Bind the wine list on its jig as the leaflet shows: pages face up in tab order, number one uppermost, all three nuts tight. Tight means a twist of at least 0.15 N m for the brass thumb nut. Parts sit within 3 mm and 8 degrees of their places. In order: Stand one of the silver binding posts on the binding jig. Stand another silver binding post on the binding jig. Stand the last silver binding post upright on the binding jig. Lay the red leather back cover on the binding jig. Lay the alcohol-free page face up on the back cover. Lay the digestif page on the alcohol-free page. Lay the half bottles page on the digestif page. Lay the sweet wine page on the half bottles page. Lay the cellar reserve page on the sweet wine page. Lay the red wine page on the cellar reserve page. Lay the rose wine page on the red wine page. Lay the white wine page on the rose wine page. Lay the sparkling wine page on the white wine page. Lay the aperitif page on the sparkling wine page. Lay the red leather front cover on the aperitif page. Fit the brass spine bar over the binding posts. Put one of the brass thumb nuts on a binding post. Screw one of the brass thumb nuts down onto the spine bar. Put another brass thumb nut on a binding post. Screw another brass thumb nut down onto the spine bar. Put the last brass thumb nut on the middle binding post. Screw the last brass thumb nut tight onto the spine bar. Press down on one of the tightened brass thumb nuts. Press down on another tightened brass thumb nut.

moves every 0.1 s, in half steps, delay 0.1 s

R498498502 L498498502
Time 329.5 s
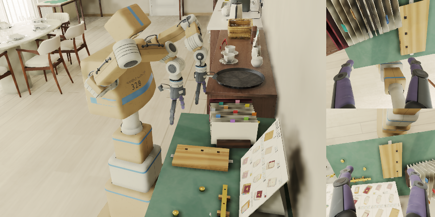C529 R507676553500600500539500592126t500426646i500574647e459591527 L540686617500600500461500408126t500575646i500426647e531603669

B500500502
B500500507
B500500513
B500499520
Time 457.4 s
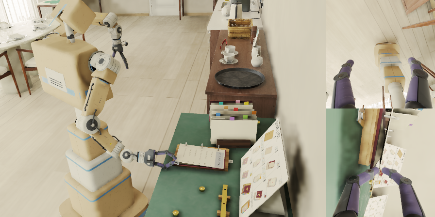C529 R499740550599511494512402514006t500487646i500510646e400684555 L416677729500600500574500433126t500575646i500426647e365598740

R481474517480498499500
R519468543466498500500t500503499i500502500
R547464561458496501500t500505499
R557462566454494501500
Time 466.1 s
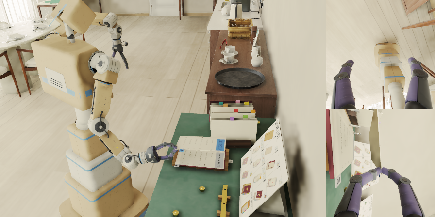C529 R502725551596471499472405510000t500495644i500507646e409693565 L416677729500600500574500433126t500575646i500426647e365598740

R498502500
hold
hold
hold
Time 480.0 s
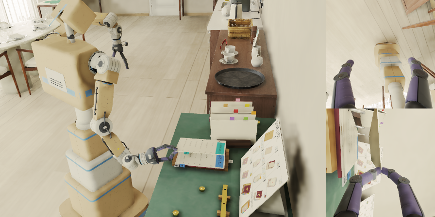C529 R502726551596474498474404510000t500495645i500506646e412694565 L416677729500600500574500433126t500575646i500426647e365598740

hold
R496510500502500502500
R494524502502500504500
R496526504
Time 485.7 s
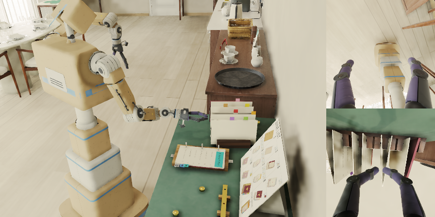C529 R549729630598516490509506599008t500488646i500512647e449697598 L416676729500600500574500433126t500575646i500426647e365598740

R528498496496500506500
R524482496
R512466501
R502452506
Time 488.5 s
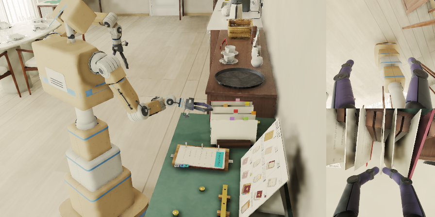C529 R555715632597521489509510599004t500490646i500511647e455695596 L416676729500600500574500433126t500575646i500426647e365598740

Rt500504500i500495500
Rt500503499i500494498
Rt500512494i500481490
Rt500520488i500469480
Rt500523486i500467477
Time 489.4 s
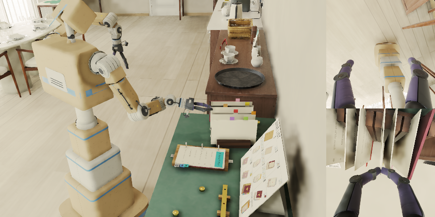C529 R555715632597521489509510599000t500494645i500506646e455695596 L416676729500600500574500433126t500575646i500426647e365598740

R498494500
R496474502
R496448504
R496424504497500492500
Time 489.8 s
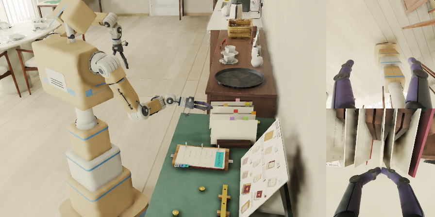C529 R555711632597521489509510599000t500494645i500506646e455695596 L416677729500600500574500433126t500575646i500426647e365598740

R498408502497500482500e522488498
R498396502498498474500e516492499
R496392500498498470500e502498502
R489396491498498466500e488506497
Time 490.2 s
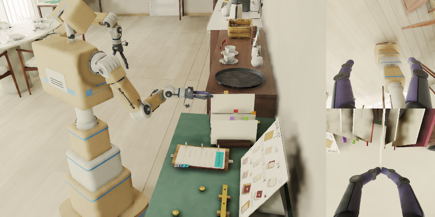C529 R556692633599509490509511599000t500494645i500506646e459693595 L416677729500600500574500433126t500575646i500426647e365598740

R482398479499496462500e488506479
R469420458514496469500
R453442435531494480500e469508438
R442466422539492487500e447510428
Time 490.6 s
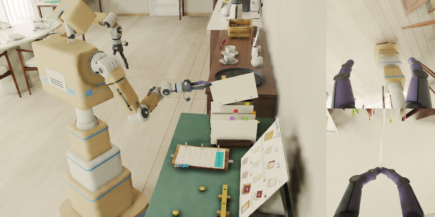C529 R551673627599488492508502600000t500494645i500506646e456694590 L416677729500600500574500433126t500575646i500426647e365598740

R438482414539492491500
R435490410539494491500
R435494410539494491500
R435498410540494493500
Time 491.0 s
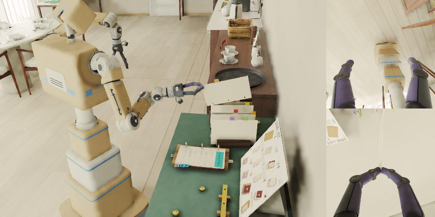C529 R538670609599484494502474596000t500494645i500506646e444695571 L416676729500600500574500433126t500575646i500426647e365598740

R435502410542492493500
R440512414542492493500
R440522414544492493500e418450426
R442534416544492493500e418448442
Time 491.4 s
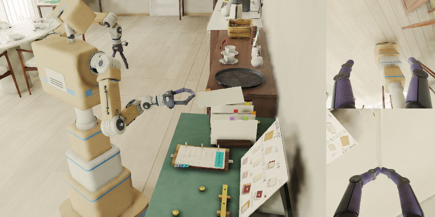C529 R525672590598483495494446584000t500494645i500506646e430686550 L416676729500600500574500433126t500575646i500426647e365598740

R446546420542492493500e435450455
R450560423544490493500
R457566431544490493500
R461574437542490495500
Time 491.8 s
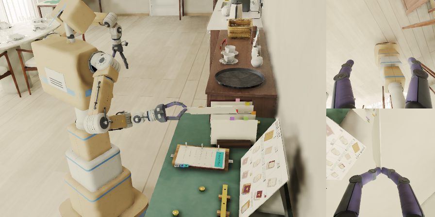C529 R514683573598479496486423562000t500495644i500506646e415675540 L416677729500600500574500433126t500575646i500426647e365598740

R464580442540490495500
R468582446538490495500
R468586446540490495500
R470582448536492497500
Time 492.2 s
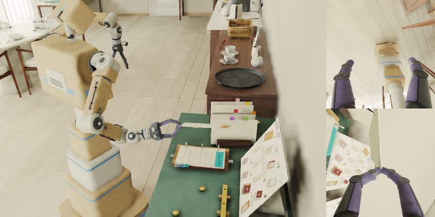C529 R507701561597477498479409536000t500495644i500507646e408676543 L416677729500600500574500433126t500575646i500426647e365598740

R473578454532492498500
R479572463526494498500
R484566475522496498500
R489558483514498501500t500521488i500465476
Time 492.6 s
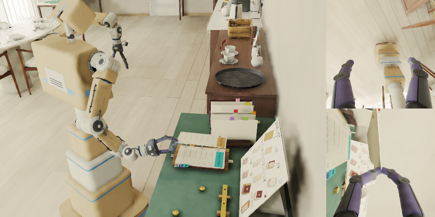C529 R502717552597475499475404515000t500495644i500507646e406685554 L416676729500600500574500433126t500575646i500426647e365598740

R493546492
R496528496
R498510498500500500500
hold
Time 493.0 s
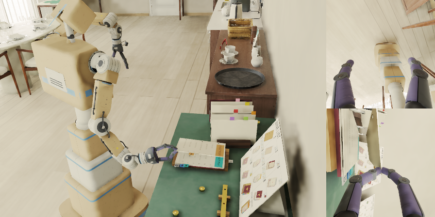C529 R501726551597475498475404511000t500495644i500507646e410692564 L416677729500600500574500433126t500575646i500426647e365598740

R498496500
hold
hold
R498510502502502494500
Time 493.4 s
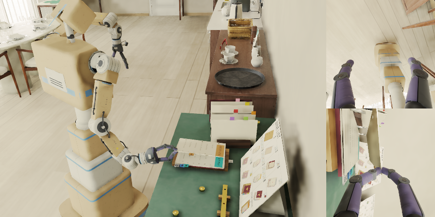C529 R502726551597475499476404511000t500495644i500507646e410693564 L416676729500600500574500433126t500575646i500426647e365598740

R496526504503502488500
R494530506
R494524504
R496520498498500504500
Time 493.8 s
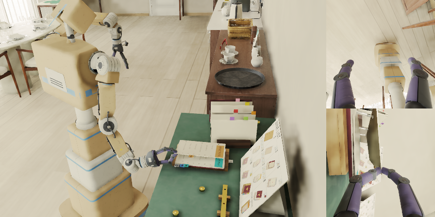C529 R501731551595470498471405510000t500495644i500507646e418698574 L416677729500600500574500433126t500575646i500426647e365598740

R498520498497502510500
R498522498495502516500
R498520500494504523500
R498512498494504525500
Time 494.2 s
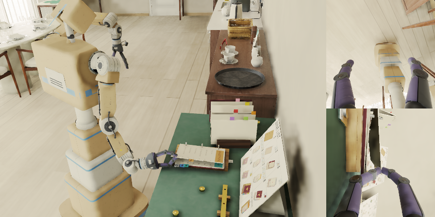C529 R501737551598479497480403512000t500495644i500507646e419698574 L416676729500600500574500433126t500575646i500426647e365598740

R494510500496504526500
R494508500497502518500
R494504500
hold
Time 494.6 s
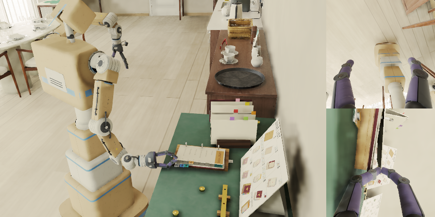C529 R501739551600494495495401516000t500495645i500506646e412692562 L416676729500600500574500433126t500575646i500426647e365598740

R498498500
Rt500516492i500472483
Rt500506498i500490496
Rt500499500i500501500
Rt500497500i500503500
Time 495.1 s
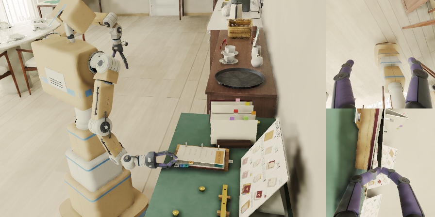C529 R501739551600494496495401516000t500494645i500507647e412692562 L416677729500600500574500433126t500575646i500426647e365598740

Rt500496499i500502499
Rt500496500i500501499
hold
Rt500496501
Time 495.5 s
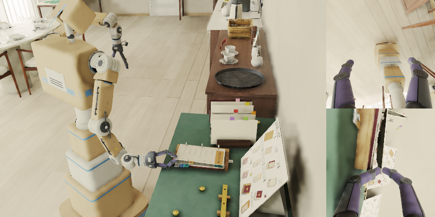C529 R501739551600494496495401516001t500493644i500511646e412692561 L416677729500600500574500433126t500575646i500426647e365598740

Rt500495501
hold
R498500496t500494502
R491500483t500494502
R484498471t500493502
R472488476496502500500
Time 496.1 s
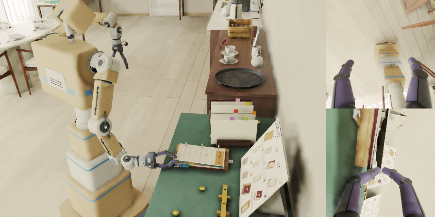C529 R500739549600494495495401516003t500491645i500511646e412691561 L416677729500600500574500433126t500575646i500426647e365598740

R467476492490502501500
R497462520474502502500t500499500i500501500
R531452542460502503500t500502500
R548450553454502505500
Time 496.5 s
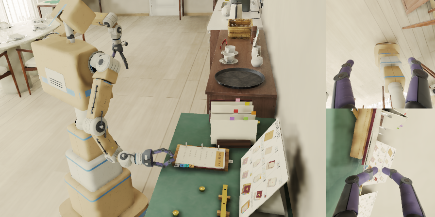C529 R498734550600496494498404529008t500486645i500511646e408687555 L416676729500600500574500433126t500575646i500426647e365598740

R550452555452502507500
R548456555451502510500
R546462553452502507500t500499500
R548470553452500507500
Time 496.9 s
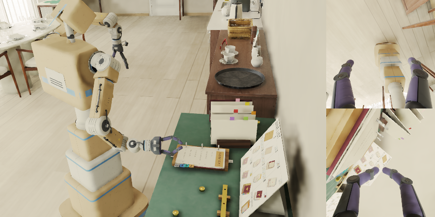C529 R509725562600500493504420560007t500488646i500512646e414682547 L416677729500600500574500433126t500575646i500426647e365598740

R552476554450500508500
R554484556451500510500e555514512
R559490560451500510500
R561496562453498509500
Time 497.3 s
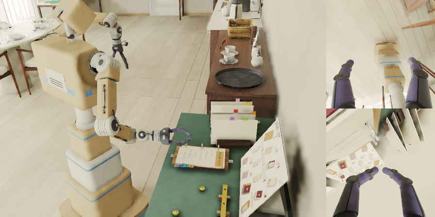C529 R521721574600504492509447584008t500487646i500512646e424684548 L416677729500600500574500433126t500575646i500426647e365598740

R561502566453498509500
R563508568451498510500
R561514566453498509500
R554514556459498509500
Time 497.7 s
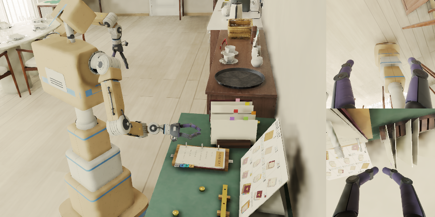C529 R535723588599507491511480597008t500487646i500512646e435690557 L416676729500600500574500433126t500575646i500426647e365598740

R539510543469498508500
R520504523482498505500
hold
hold
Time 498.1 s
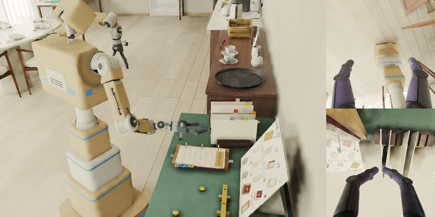C529 R543726595599510490510500599008t500487646i500512646e443693566 L416677729500600500574500433126t500575646i500426647e365598740

hold
R506516498495500510500
R516532495489502519500
R525528492489502517500
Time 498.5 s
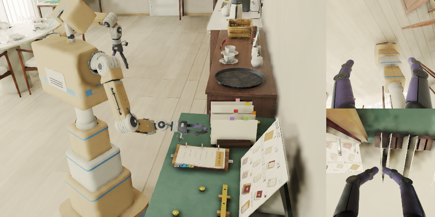C529 R544729595598515490510503599008t500487646i500512646e443693566 L416676729500600500574500433126t500575646i500426647e365598740

R530516494493500511500
R528500496
R522482498
R512464501500500502500
